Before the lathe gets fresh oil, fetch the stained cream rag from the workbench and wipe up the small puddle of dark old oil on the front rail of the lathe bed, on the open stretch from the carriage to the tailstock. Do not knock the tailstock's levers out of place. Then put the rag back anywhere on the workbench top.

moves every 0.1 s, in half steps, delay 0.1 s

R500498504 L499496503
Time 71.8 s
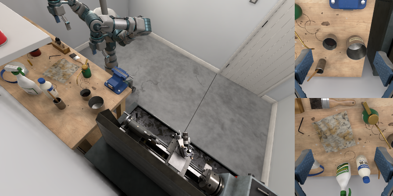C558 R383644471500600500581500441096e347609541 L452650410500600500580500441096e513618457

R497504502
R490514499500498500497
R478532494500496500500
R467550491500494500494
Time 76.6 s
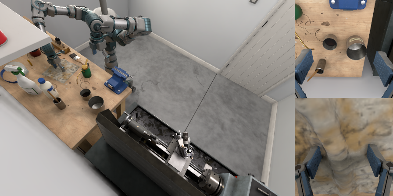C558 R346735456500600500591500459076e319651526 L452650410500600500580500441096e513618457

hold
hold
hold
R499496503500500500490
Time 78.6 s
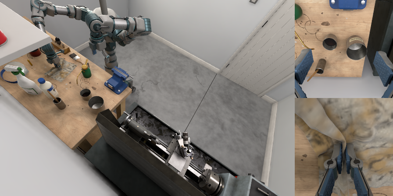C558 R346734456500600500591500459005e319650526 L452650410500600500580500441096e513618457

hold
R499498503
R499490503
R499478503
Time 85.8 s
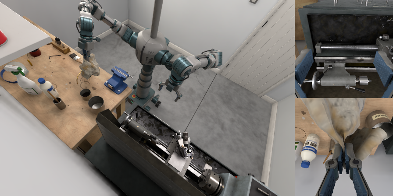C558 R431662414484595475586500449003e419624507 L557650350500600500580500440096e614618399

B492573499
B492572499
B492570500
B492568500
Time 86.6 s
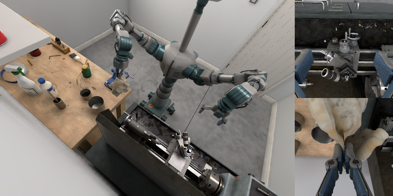C558 R483662383484595475586500448003e472624477 L609650319500600500580500440096e667618368

B493553500
B494550500
B495546500
B495542500
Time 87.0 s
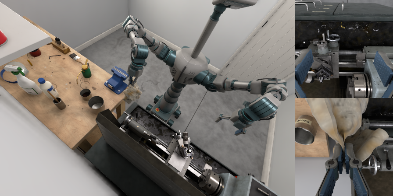C558 R504662372484595475586500448003e493624465 L629650308500600500580500440096e688618356

B495537500
B496533500
B497528500
B498523500
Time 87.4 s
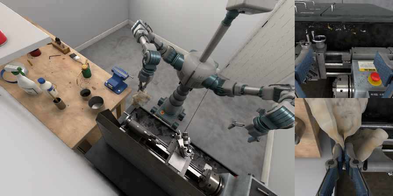C558 R517662364484595475586501448003e507624457 L643650300500600500580500440096e702618348

B498517500
B498512500
B499507500
hold
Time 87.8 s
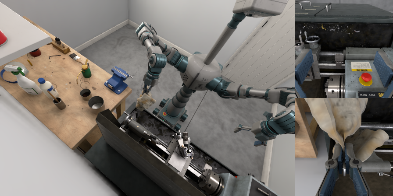C558 R523662360484595475586501448003e514624453 L649650296500600500580500440096e709617344

hold
hold
hold
hold
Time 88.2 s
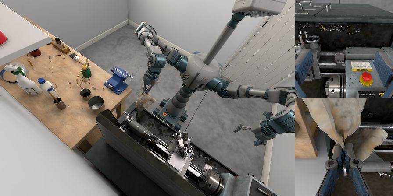C558 R523662361485595475586500448003e515624453 L648650297500600500580500440096e710617343

hold
hold
hold
hold
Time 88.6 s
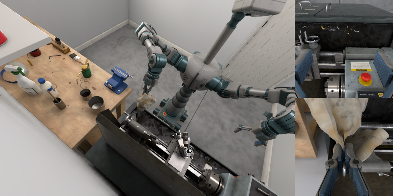C558 R523662360484595475586500448003e515624452 L649650296500600500580500440096e710618343

hold
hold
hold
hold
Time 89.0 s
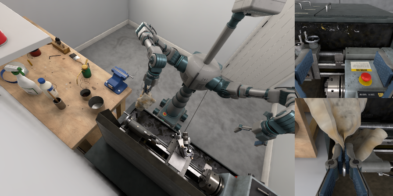C558 R523662360484595475586500448003e515624452 L649650296500600500580500440096e710618343

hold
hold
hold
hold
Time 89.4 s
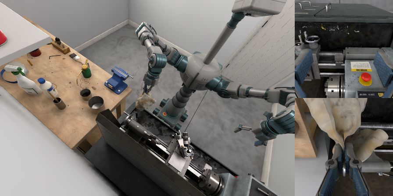C558 R523662360484595475586500448003e515624452 L649650296500600500580500440096e710618343

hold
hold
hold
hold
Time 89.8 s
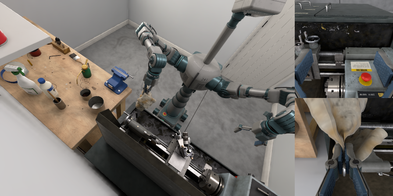C558 R523662360484595475586500448003e515624452 L649650296500600500580500440096e710618343

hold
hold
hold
R507502492498500501500
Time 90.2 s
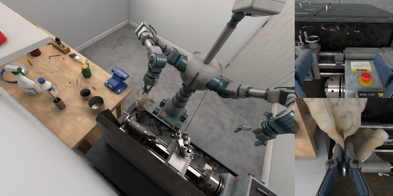C558 R523662360484595475586500448003e515624452 L649650296500600500580500440096e710618343

R515508478495500503500
R525516456491500505500
R533524437488500507500
R540528424486500508500e524496438
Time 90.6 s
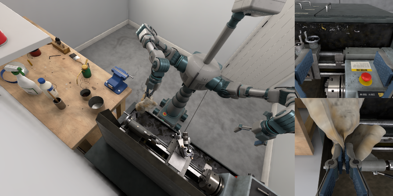C558 R527665353482594471586500448003e516623448 L649650296500600500580500440096e710618343

R544530420486500508500e529496433
R546530419484500509500e529500430
R542530421483500507500e530504432
R537534424483500507500e531508434
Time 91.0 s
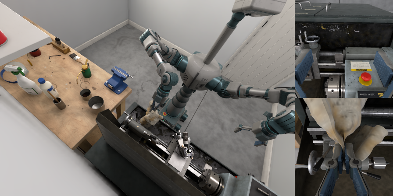C558 R537672335476589462586501448003e522622434 L649650296500600500580500440096e710618343

R530534428483500510500
R518530443486500508500
R508526458
R500526468496500500500
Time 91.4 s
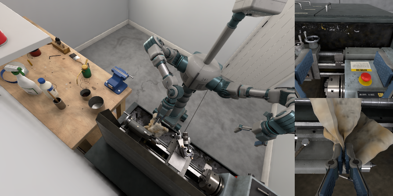C558 R542680320472584454586501448003e528624421 L649650296500600500580500440096e710618343

R498528471
R494530473
R490530474
R487530477e507522473
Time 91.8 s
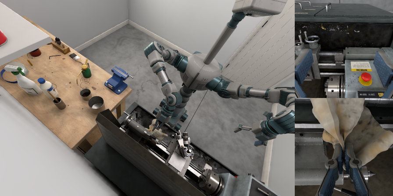C558 R541687313472584453586500448003e530629415 L649650296500600500580500440096e710618343

R485532478
R484530479
R485530481
R486526483
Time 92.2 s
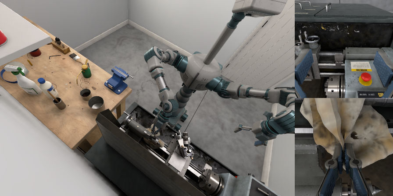C558 R538694307472584453586500448003e530634410 L649650296500600500580500440096e710618343

R490520487
R494510494
hold
hold
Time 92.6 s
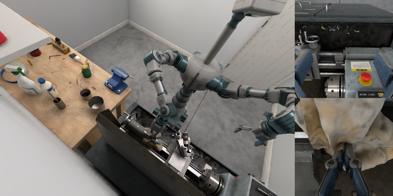C558 R536698304472584453586500448003e530637407 L649650296500600500580500440096e710618343

hold
hold
R504498500
R513498495
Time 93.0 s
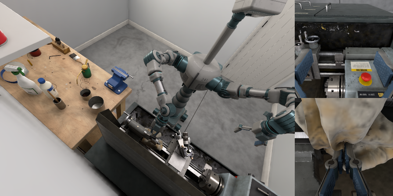C558 R537698304472584453586500448003e530637407 L649650296500600500580500440096e710618343

R524500486
R532500479
R537500476
R537500476
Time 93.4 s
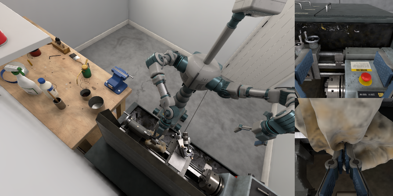C558 R542698300472584453586500448003e534639403 L649650296500600500580500440096e710618343

R530500483
R517500490
R503500501
R490500510
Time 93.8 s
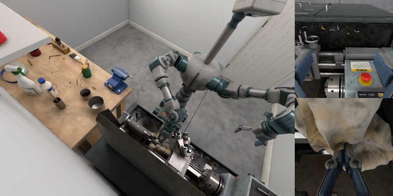C558 R548698297472584453585500448002e538640399 L649650296500600500580500440096e710618343

R475500521
R465500527
R460500530
R461500532
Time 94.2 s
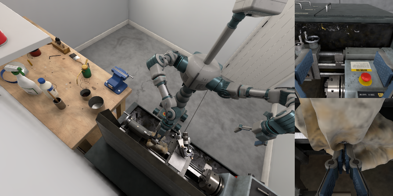C558 R542698300472583453586500448003e534640402 L649650296500600500580500440096e710618343

R468500525
R478500517
R493500508
R508500498
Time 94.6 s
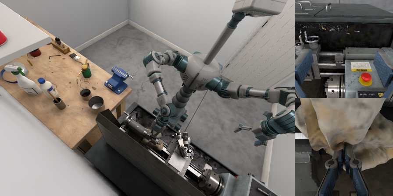C558 R537698304472583453586499448003e529639406 L649650296500600500580500440096e710618343

R523500487
R532500479
R537500476
R537500476
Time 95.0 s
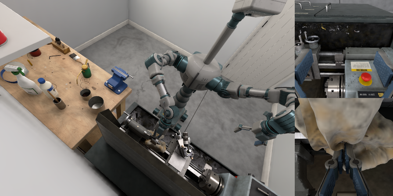C558 R542698301472584453586500448002e532640403 L649650296500600500580500440096e710618343

R529500481
R517500490
R503500501
R490500510
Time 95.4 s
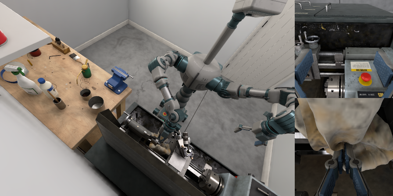C558 R548698297472584453585500448002e537642398 L649650296500600500580500440096e710618343

R477500520
R465500527
R461500532
R462500533
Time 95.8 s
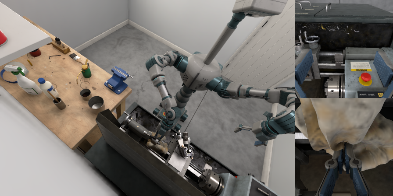C558 R543698300472583453586500448003e533641402 L649650296500600500580500440096e710618343

R475496537
R491492537
R499492526
R501496513
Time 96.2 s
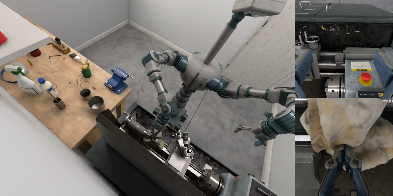C558 R538697307472583452586500448003e528639408 L649650296500600500580500440096e710618343

R501500506
hold
hold
R512504509
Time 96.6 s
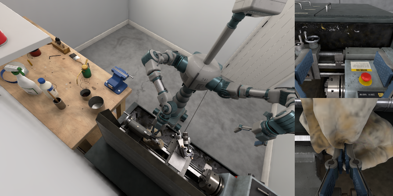C558 R539697307471583453586500448002e527639409 L649650296500600500580500440096e710618343

R527510515
R538508506
R536498486
R536496475
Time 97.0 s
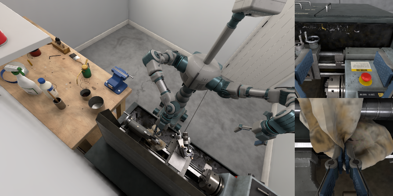C558 R544699308472583453586500448002e528638408 L649650297500600500580500440096e710618343

R535498476
R530500483
R520500491
R504498500
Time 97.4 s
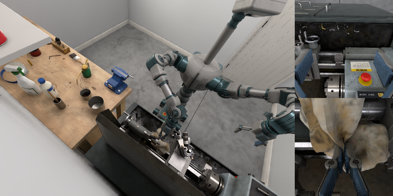C558 R551699303472584453585500448002e534640402 L649650296500600500580500440096e710618343

R491498508
R476500518
R466500526
R461498529
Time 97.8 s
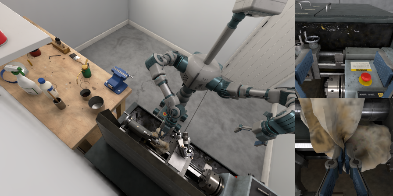C558 R549699305472583453586500448002e533640403 L649650296500600500580500440096e710618343

R459498526
R461496513
R465494499
R474502483
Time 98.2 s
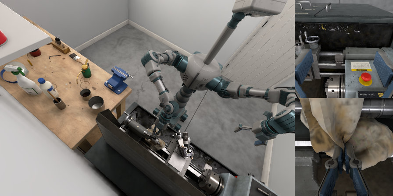C558 R541698308472584453586499449002e527640408 L649650297500600500580500440096e710618343

R488512470
R508512466
R527498471
R539498475
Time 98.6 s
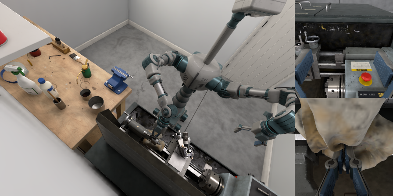C558 R540699302472584453585500448002e529643405 L649650296500600500580500440096e710618343

R540500477
R533500481
R521498488
R506500499
